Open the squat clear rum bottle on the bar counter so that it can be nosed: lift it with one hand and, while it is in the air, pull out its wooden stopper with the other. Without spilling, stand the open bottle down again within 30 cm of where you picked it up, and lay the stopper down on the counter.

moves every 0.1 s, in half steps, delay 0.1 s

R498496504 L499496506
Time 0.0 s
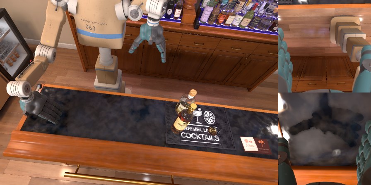C556 R373732357499600500600501492157t500404681i543593684m514593684r486593684l457593684e371684438 L528655426500600501400500508156t500597680i543407683m514407683r486407683l457407683e557566502

L499496506
L500496503500502503500
L502494499499504506500
L505492496499506508500
L507492492498508514500
L507492490498512517500
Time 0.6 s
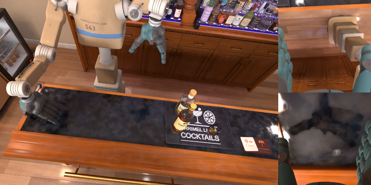C556 R373732357499600500600501492157t500404681i543593684m514593684r486593684l457593684e371683438 L529655424495600500401495512156t500597680i543407683m514407683r486407683l457407683e560569501

L510494487497514520500
L513494488497514522500
L515496486496516525500
L516500485496516525500
L518504487495516526500
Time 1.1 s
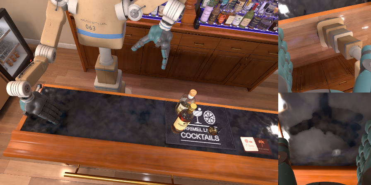C556 R373732357499600500600501492157t500404681i543593684m514593684r486593684l457593684e371683438 L532654418474597499407475526156t500597680i543407683m514407683r486407683l457407683e576584498

L519508489493516528500
L518512491493518530500
L521518495493518528500
L519522499493516525500
R496498505 L514524505493514525500
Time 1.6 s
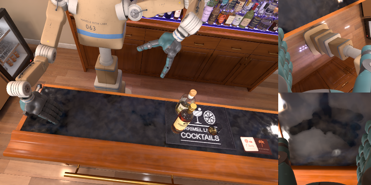C556 R373732357499600500600501492157t500404681i543593684m514593684r486593684l457593684e371683438 L536657411449586500422454542156t500597680i543407683m514407683r486407683l457407683e588606494

L509524506495512524500
L508524507495510521500
L505522506494510519500
L503518508495508516500
L500514507496506511500
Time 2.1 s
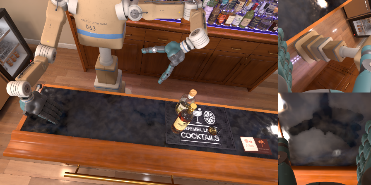C556 R373732357499600500600501492157t500404681i543593684m514593684r486593684l457593684e371684438 L539664409432573503438441552156t500597680i543407683m514407683r486407683l457407683e592622491

L499508508498504507500
hold
hold
hold
L510490503494500499500t500495500i500505500m500505500r500505500l500505500
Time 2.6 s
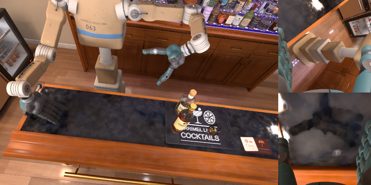C556 R373732357499600500600501492157t500404681i543593684m514593684r486593684l457593684e371684438 L539666409429570504443439554156t500597680i543407683m514407683r486407683l457407683e593629490

L522484496489500498500t500489500i500511500m500511500r500511500l500511500
L541476485482500499500t500488500i500512500m500512500r500512500l500512500
L557468476476498498500t500490500i500505500m500505500r500505500l500505500
L575458467468498497500t500491502i500503501m500503501r500503501l500503501
L589454462462498496500t500500499i500501500m500501500r500501500l500501500
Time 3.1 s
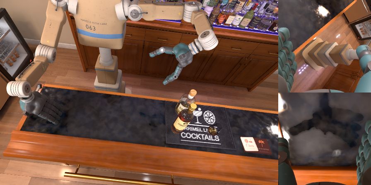C556 R373732357499600500600501492157t500404681i543593684m514593684r486593684l457593684e371684438 L549661402430571492442449563140t500584681i543418684m514418684r486418684l457418684e593625491

L596456461458496497500t500498500i500501500m500501500r500501500l500501500
L600464463458494497500t500482503i500507501m500507501r500507501l500507501
L606478469456492498500t500501499i500500499m500500499r500500499l500500499
L606496471456490498500t500495501i500502500m500502500r500502500l500502500
L606520479458488501500t500482501i500508501m500508501r500508501l500508501
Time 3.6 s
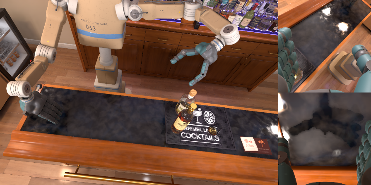C556 R373732357499600500600501492157t500404681i543593684m514593684r486593684l457593684e371684438 L578652389432563463438478575129t500577682i543422684m514422684r486422684l457422684e592622491

L602544487461488504500t500500499i500501500m500501500r500501500l500501500
L588574494465488506500t500508497i500498499m500498499r500498499l500498499
L571596502470488510500t500513497
L550610510475488513500
L532612516478490514500
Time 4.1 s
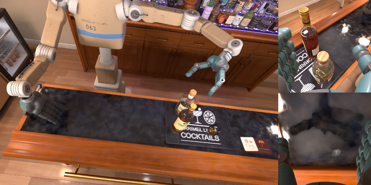C556 R373732357499600500600501492157t500404681i543593684m514593684r486593684l457593684e371684438 L603669385434543438431499572130t500578681i543422684m514422684r486422684l457422684e594638491

L517602520484490512500
L507584520488492511500
L499556516490494507500
L497536512495496504500
L496514508498498501500
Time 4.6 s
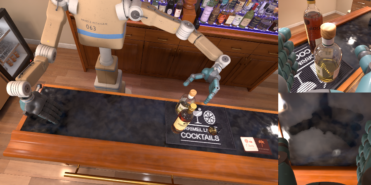C556 R373732357499600500600501492157t500404681i543593684m514593684r486593684l457593684e370684438 L608692387435527429426501568134t500581680i543422683m514422683r486422683l457422683e592658493

L495500506
hold
L495494506
L496496508t500497500i500503500m500503500r500503500l500503500
L497506512502498499500t500495500i500505500m500505500r500505500l500505500
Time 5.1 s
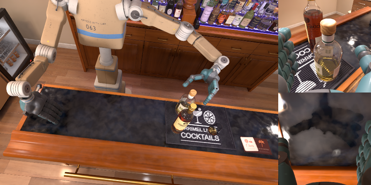C556 R373732357499600500600501492157t500404681i543593684m514593684r486593684l457593684e370683438 L608693388435526429426500567134t500581680i543422683m514422683r486422683l457422683e592660493

L499520518503496500500i500505500m500505500r500505500l500505500
L502540526504494502500t500495500i500505500m500505500r500505500l500505500
L503560530507492502500t500499500i500501500m500501500r500501500l500501500
L495576524507488502500t500490502i500505501m500505501r500505501l500505501
L484580509504486502500t500498500i500502500m500502500r500502500l500502500
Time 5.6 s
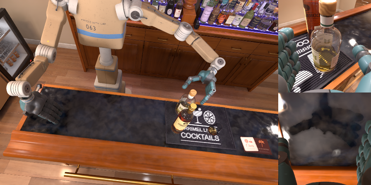C556 R373732357499600500600501492157t500404681i543593684m514593684r486593684l457593684e371684438 L610705392439529426423497563122t500576681i543427683m514427683r486427683l457427683e591663496

L466566481500490500500t500493501i500503501m500503501r500503501l500503501
L452548456496492498500t500482501i500508501m500508501r500508501l500508501
L449526445495494496500t500499500i500501500m500501500r500501500l500501500
L458514454495496496500t500505499i500498499m500498499r500498499l500498499
L469502465
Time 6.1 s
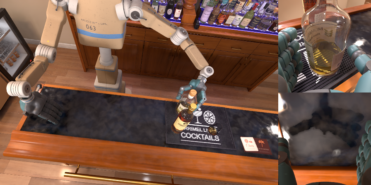C556 R373732357499600500600501492157t500404681i543593684m514593684r486593684l457593684e371683438 L601720383445527421418498557106t500566682i543433684m514433684r486433684l457433684e588675498

L479500481498498497500
L488494494
hold
hold
hold
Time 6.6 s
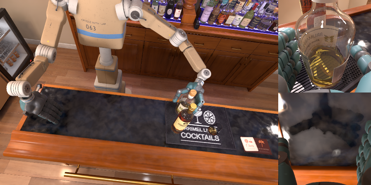C556 R373732357499600500600501492157t500404681i543593684m514593684r486593684l457593684e371684438 L597721379446526420417500556117t500573681i543430683m514430683r486430683l457430683e586677496

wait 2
L496494505
L495492506
L495490506
L495492506
hold
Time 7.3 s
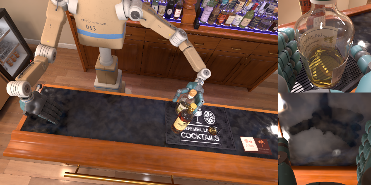C556 R373732357499600500600501492157t500404681i543593684m514593684r486593684l457593684e371683438 L597720379446527420417500556117t500573681i543430683m514430683r486430683l457430683e587676497

hold
L498494504i500501500m500501500r500501500l500501500
Lt500496500i500505500m500505500r500505500l500505500
hold
Li500505500m500505500r500505500l500505500
Lt500496500i500505500m500505500r500505500l500505500
Lt500496500i500505500m500505500r500505500l500505500
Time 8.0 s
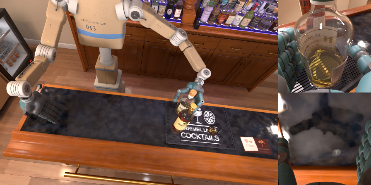C556 R373732357499600500600501492157t500404681i543593684m514593684r486593684l457593684e371683438 L597720379446527420417500556110t500570681i543434683m514434683r486434683l457434683e587676497

Lt500496500i500505500m500505500r500505500l500505500
Lt500496500i500505500m500505500r500505500l500505500
Lt500496500i500505500m500505500r500505500l500505500
Lt500496500i500505500m500505500r500505500l500505500
Lt500496500i500505500m500505500r500505500l500505500
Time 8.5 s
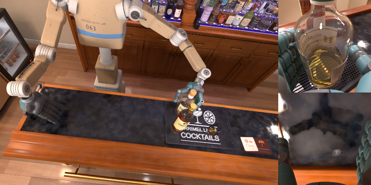C556 R373732357499600500600501492157t500404681i543593684m514593684r486593684l457593684e371683438 L597720379446527420417500556098t500566681i543442683m514442683r486442683l457442683e587676497

Lt500496500i500505500m500505500r500505500l500505500
Lt500496500i500505500m500505500r500505500l500499500
Lt500496500i500505500m500505500r500505500
Lt500496500i500505500m500505500r500505500l500498500
Lt500495500i500505500m500505500r500505500
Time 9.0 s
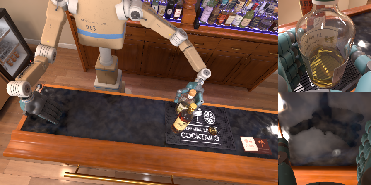C556 R373732357499600500600501492157t500404681i543593684m514593684r486593684l457593684e371684438 L597720379446527420417500556088t500561681i543447683m514447683r486447683l457446683e587676497

Lt500501500i500505500m500505500r500505500
Lt500501500i500505500m500505500r500505500
hold
Li500505500m500505500r500505500
Lt500490500i500504500m500504500r500504500l500504500
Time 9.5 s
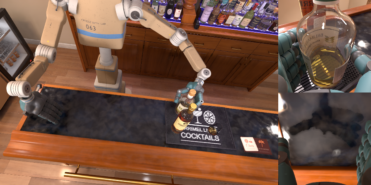C556 R373732357499600500600501492157t500404681i543593684m514593684r486593684l457593684e371684438 L597720379446527420417500556087t500561681i543448684m514448684r486448684l457448684e587676497

Lt500474497i500510499m500510499r500510499l500510499
Lt500459492i500517498m500517498r500517498l500517498
Lt500459491i500518497m500518497r500518497l500518497
Lt500458491i500521497m500521497r500522497l500522497
hold
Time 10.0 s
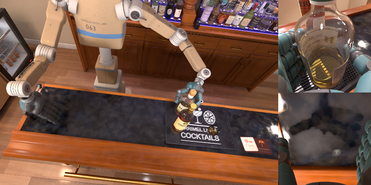C556 R373732357499600500600501492157t500404681i543593684m514593684r486593684l457593684e371684438 L597720379446527420417501556080t500556680i543449684m514449684r486449684l457449684e587676497

hold
R506490501499498498500t500503500i500496500m500496500r500496500l500496500 L498484504m500521497
R514482495498496497500t500509500i500491500m500491500r500491500l500491500 L498470504498500501500
R524468489496494495500t500511500i500489500m500489500r500489500l500489500 L498446504
R532458486495490494500t500510499i500489499m500489499r500489499l500489499 L492432506500502500500
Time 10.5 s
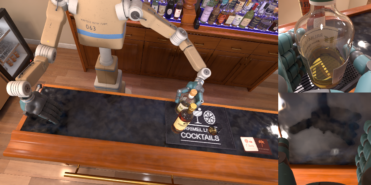C556 R375730356500600500600500493156t500407681i543589684m514589684r486589684l457589684e371683438 L597719379446526420417500556080t500556680i543450684m514450684r486450684l457450684e587675498

R541448482494488492500t500509499i500489500m500489500r500489500l500489500 L464432522503514498500
R551440477493486490500t500510499i500489500m500489500r500489500l500489500 L433448534505526496500
R557436476493486490500t500510499i500488500m500488500r500488500l500488500 L411470534504532499500
R559434476491486492500t500511500i500489500m500489500r500489500l500489500 L399488525503532500500
R561434478492486493500t500511500i500489500m500489500r500489500l500489500 L394494504500530503500
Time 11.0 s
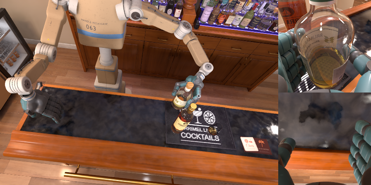C556 R387717350508600495600493505123t500423681i543571684m514571684r486571684l457571684e375675433 L585707384435529430427499568080t500556680i543450684m514450684r486450684l457450684e592665502

R561432482494484492500t500511500i500489500m500489500r500489500l500489500 L393492487498526504500
R559432486492484493500t500511500i500489500m500489500r500489500l500489500 L394492474497522502500
R559432489492486493500t500511500i500489500m500489500r500489500l500489500 L393490467498518501500
R560430493492486493500t500511500i500488500m500488500r500488500l500488500 L394486464497516500500
R558428494492486493500t500511500i500489500m500489500r500489500l500489500 L397484462497514500500
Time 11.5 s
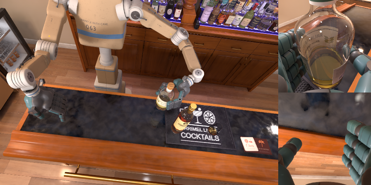C556 R404700343514598490597488519092t500437681i543554684m514554684r486554684l457554684e383664428 L557708379420527446444498583080t500556680i543450684m514450684r486450684l457450684e587675495

R558430497494486495500t500511500i500495500m500495500r500495500l500495500 L399486461497510500500
R562428499494486495500t500511500i500496500m500496500r500496500l500496500 L397486459499510498500
R561428502494486495500t500509499i500495499m500495499r500495499l500495499 L400484459499510498500
R559428506492486496500t500501500i500498500m500498500r500498500l500498500 L399482458499508498500
R556428508492486496500t500502500i500499500m500499500r500499500l500499500 L399482461498506497500
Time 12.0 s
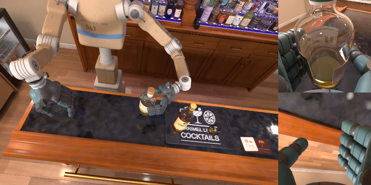C556 R422681341520597487593485533067t500451681i543543684m514543684r486543684l457543684e391651424 L530706368414526456454499589080t500556680i543450684m514450684r486450684l457450684e577687481

R558426512492486496500t500502500i500501500m500501500r500501500l500501500 L396480460498506497500
R558428514493486498500 L397478462496506495500
R558430517492486499500 L400478462498504494500
R559428519490486497500 L400476462498504494500
R558430522490486497500 L398474463497504492500
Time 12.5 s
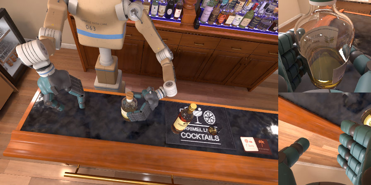C556 R438663342524596483588486546065t500453680i543543683m514543683r486543683l457543683e399639424 L503703356413529460459502591080t500556680i543450684m514450684r486450684l457450684e562696466

R558432524492484499500 L395472466496502491500
R558436524492486499500 L396470467494502489500
R551442522490488500500 L404468471494502489500
R543454521492490499500 L419470478496500491500
R530468517494492499500 L441476484497500492500
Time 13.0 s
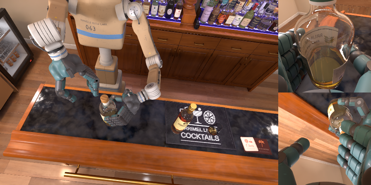C556 R454646345527594478581490558065t500453680i543543683m514543683r486543683l457543683e408627425 L477698346414535462463508592080t500556680i543450684m514450684r486450684l457450684e543699451

R519480516494494499500 L461480491
R508490511 L482486499
R500496510
hold
L500492503499500498500
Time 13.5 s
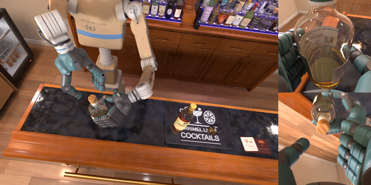C556 R460641346528593476578492562065t500453680i543543683m514543683r486543683l457543683e410624426 L468695343415537462463511592080t500556680i543450684m514450684r486450684l457450684e535699446

L498492504
R496500508t500503500i500497500m500497500r500497500l500497500
R497510510t500505500i500495500m500495500r500495500l500495500
R498522511501500502500t500505500i500495500m500495500r500495500l500495500
R502538509t500505500i500495500m500495500r500495500l500495500
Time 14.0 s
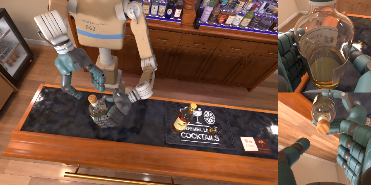C556 R459642346529593476578492562061t500454680i543541684m514541684r486541684l457541684e410625426 L468695343415537462463511592080t500556680i543450684m514450684r486450684l457450684e535699446

R503550508501500502500t500501500i500499500m500499500r500499500l500499500
R502552506t500509498i500496499m500496499r500496499l500496499
R500542507t500502500i500499500m500499500r500499500l500499500
R500530507t500507499i500497500m500497500r500497500l500497500
R499518508t500500501i500500501m500500501r500500501l500500501
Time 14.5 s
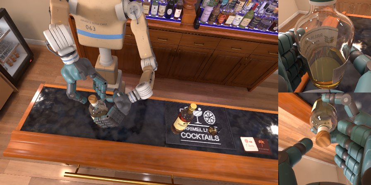C556 R461654346527593477579492561050t500461680i543536683m514536683r486536683l457536683e411636426 L468695343415537462463511592080t500556680i543450684m514450684r486450684l457450684e535699446

R498508507
Ri500501500m500501500r500501500l500501500
Rt500499500
hold
R496496508t500503500i500497500m500497500r500497500l500497500
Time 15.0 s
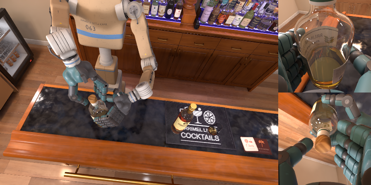C556 R461657346527593477578492561050t500461681i543536684m514536684r486536684l457536684e411638426 L468695343415537462463511592080t500556680i543450684m514450684r486450684l457450684e535699446

Rt500505500i500495500m500495500r500495500l500495500
Rt500505500i500495500m500495500r500495500l500495500
Rt500505500i500495500m500495500r500495500l500495500
Rt500505500i500495500m500495500r500495500l500495500
Rt500505500i500495500m500495500r500495500l500495500
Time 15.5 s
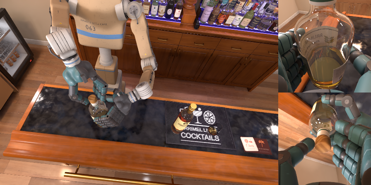C556 R461657346527593477578492561040t500465680i543531684m514531684r486531684l457531684e411638426 L468695343415537462463511592080t500556680i543450684m514450684r486450684l457450684e535699446

Rt500500499i500495500m500495500r500495500l500495500
Rt500499500i500495500m500495500r500495500l500495500
Ri500495500m500495500r500495500l500495500
Ri500495500m500495500r500495500l500495500
Ri500495500m500495500r500501500l500495500
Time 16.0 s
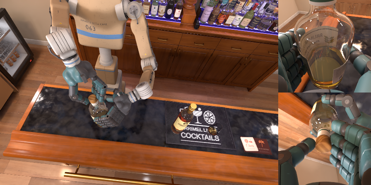C556 R461657346527593477578492561032t500466680i543524684m514524684r486524684l457524684e411638426 L468695343415537462463511592080t500556680i543450684m514450684r486450684l457450684e535699446

Ri500495500m500495500l500495500
Ri500494500m500494500l500494500
hold
Ri500494500m500494500l500494500
Ri500493499m500493499l500493499
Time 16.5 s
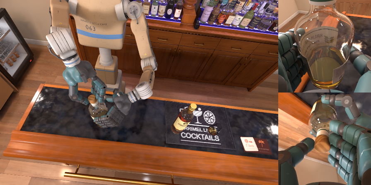C556 R461657346527593477578492562030t500465681i543520684m514520684r486520684l457520684e411638426 L468695343415537462463511592080t500556680i543450684m514450684r486450684l457450684e535699446

hold
Rt500501499i500493499m500493499l500493499
hold
hold
Rt500501499
